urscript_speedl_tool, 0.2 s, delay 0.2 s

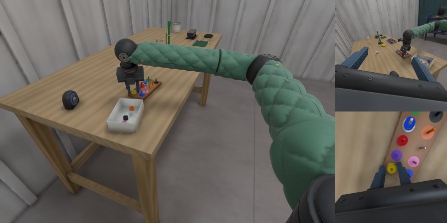R -159 425 703, -3 97 25, 99 0 12, 31. L -523 147 488, 74 7 67, 60 40 -70, 110. Camera 455, 0 62 79, 100 0 0

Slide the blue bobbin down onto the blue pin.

speedl(in_tool([0.023, 0.000, -0.085, 0.00, 0.00, 0.00]), a=5) # right
rq_move(184) # right
speedl(in_tool([0.000, 0.000, 0.000, 0.00, 0.00, 0.00]), a=5) # left
rq_move(0) # left
